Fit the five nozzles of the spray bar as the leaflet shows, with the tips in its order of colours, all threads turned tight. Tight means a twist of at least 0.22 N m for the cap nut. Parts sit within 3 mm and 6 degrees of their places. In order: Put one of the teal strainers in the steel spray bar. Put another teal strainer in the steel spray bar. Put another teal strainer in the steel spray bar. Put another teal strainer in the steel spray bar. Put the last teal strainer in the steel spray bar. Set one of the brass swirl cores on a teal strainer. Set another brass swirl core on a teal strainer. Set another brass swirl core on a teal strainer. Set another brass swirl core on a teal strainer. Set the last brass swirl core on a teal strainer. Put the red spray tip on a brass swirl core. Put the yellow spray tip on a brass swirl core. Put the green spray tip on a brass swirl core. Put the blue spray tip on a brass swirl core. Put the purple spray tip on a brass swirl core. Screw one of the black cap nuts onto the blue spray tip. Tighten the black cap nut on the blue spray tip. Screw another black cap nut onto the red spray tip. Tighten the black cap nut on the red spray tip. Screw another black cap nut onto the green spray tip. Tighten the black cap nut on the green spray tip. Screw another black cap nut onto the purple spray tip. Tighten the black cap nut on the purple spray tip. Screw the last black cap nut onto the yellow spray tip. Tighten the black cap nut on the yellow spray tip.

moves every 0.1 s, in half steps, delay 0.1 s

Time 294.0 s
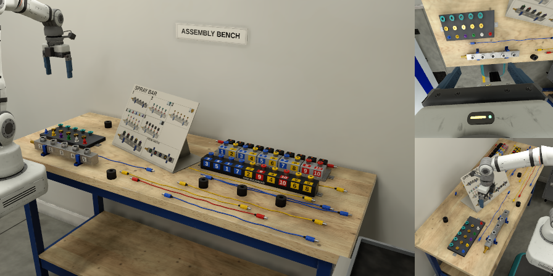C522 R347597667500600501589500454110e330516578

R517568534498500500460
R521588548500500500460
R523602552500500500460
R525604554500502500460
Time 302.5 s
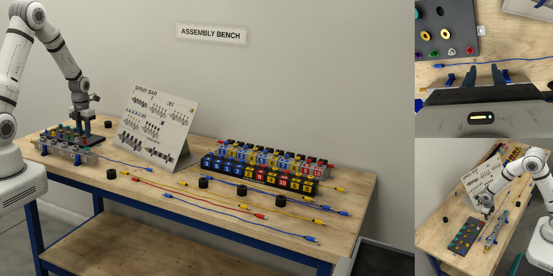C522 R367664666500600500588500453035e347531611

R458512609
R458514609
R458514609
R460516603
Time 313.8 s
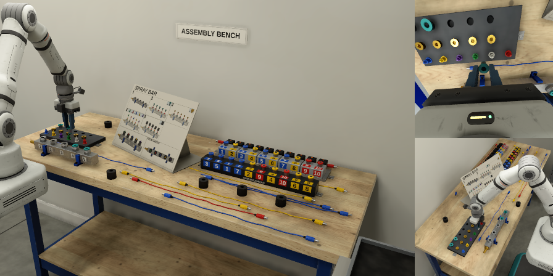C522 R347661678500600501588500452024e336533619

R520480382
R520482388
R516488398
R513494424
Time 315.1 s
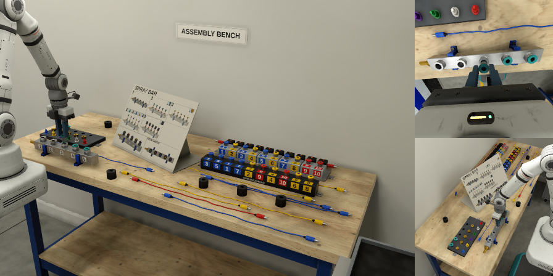C522 R351657646500600500588500452024e337521596

R500514500
R500518500
R500522500
R500524500
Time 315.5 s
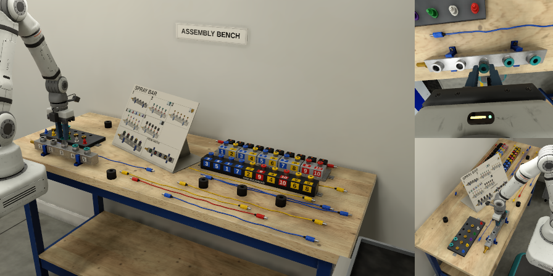C522 R351660646500600500588500452024e337522598

R500522500
R500516500
R500510502500500500511
hold
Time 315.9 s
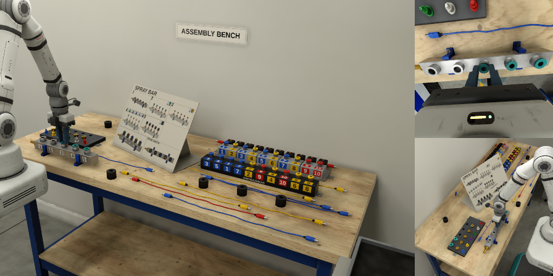C522 R351664646500600500588500452024e339524602

R500500500
hold
hold
R500490500
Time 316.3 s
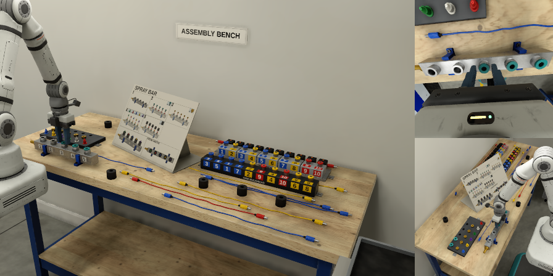C522 R351665646500600500588500452035e339524603

R498480506
R491482528
R483494554
R476504582
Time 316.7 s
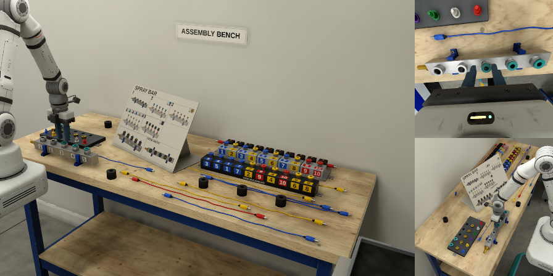C522 R350662649500600500588500452035e338524601

R470508599
R466508605
R466510607
R468512607
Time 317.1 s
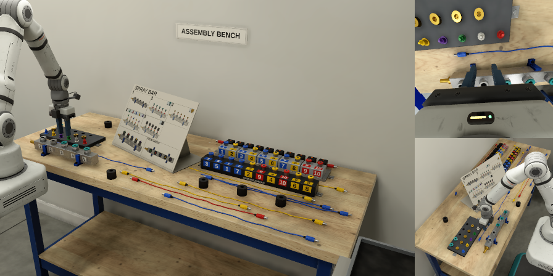C522 R345663669500600499588500452035e336529612

R468512607
R468512605
R468512605
R468514605
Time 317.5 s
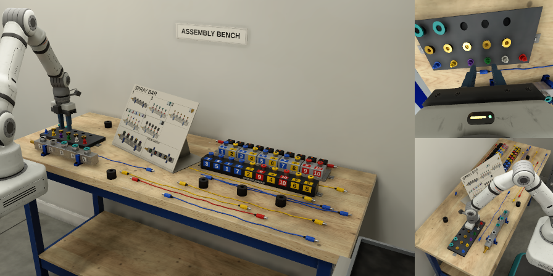C522 R339666688500600499588500452035e333538625

R468514605
R470516599
R474514587
R481512564
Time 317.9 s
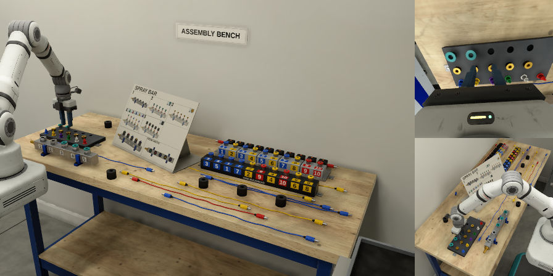C522 R333669711500600499588500452035e330550637

R487510540
R494506518
hold
hold
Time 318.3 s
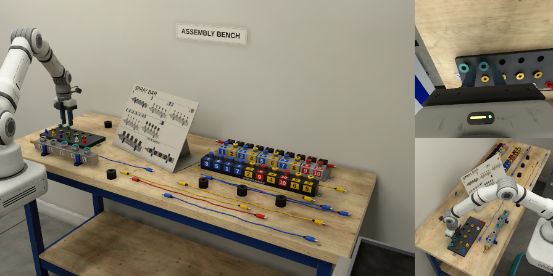C522 R331671718500600500588500452035e329557643

hold
hold
R500508500
R500518500
R500520500
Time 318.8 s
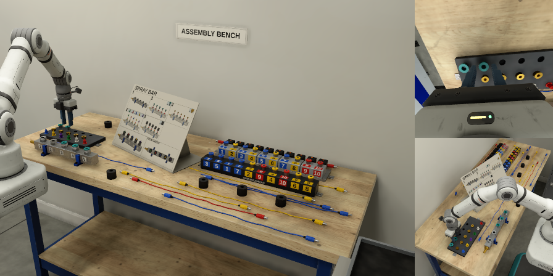C522 R331672718500600500588500452035e329557643

R500512500
hold
hold
R500500500500500500484
hold
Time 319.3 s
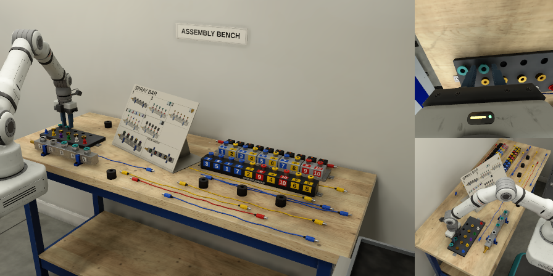C522 R331674718500600500588500452035e329559644

hold
hold
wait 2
R500496498500500500493
R500484498500500500504
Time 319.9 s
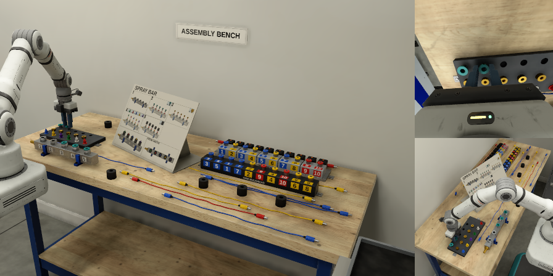C522 R331674718500600500588500452024e329559644

R500470496
R502464484
R505466464
R509470430
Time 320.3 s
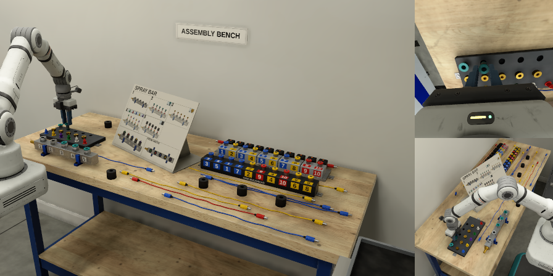C522 R331669717500600500588500452024e329556642

R512470402
R514470386
R514472384
R512476384
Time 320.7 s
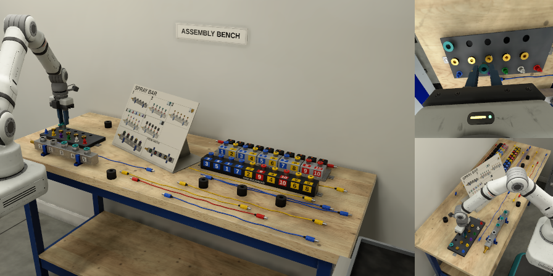C522 R333663700500600501588500452024e330543630

R512478382
R514478382
R516480382
R514484388
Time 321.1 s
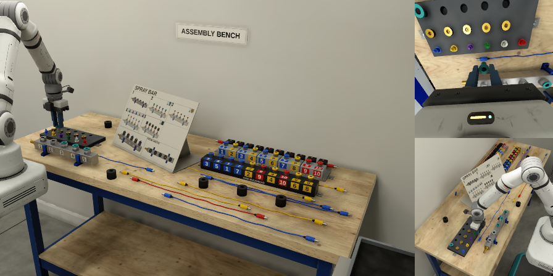C522 R335659677500600500588500452024e330530615

R512488398
R509494424
R505500452
R502504480
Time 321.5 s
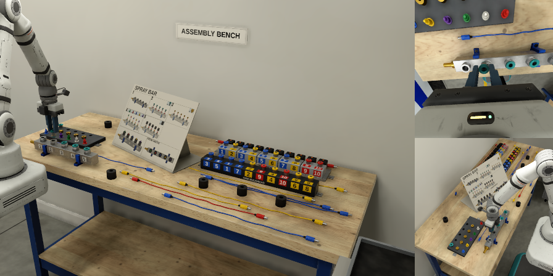C522 R337656657500600500588500452024e331523601

hold
R500500500
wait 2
R500504500
R502508500
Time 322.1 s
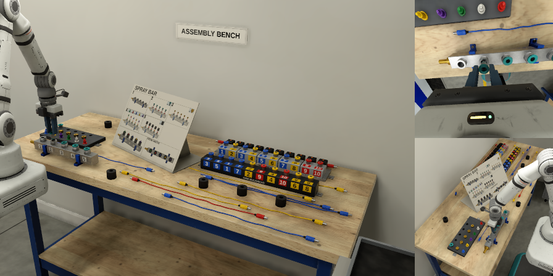C522 R337657654500600500588500452024e331522600

R502512500
R500512502
R500518500
R500522500
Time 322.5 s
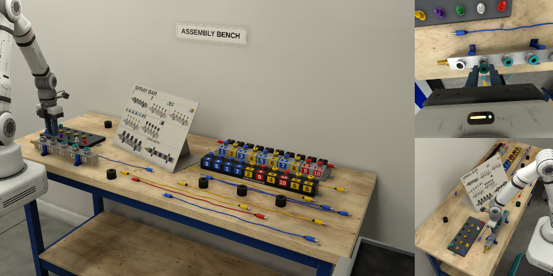C522 R337659654500600500588500452024e331523602

R500524500
R500522500
R500516500
R500508500500500500511
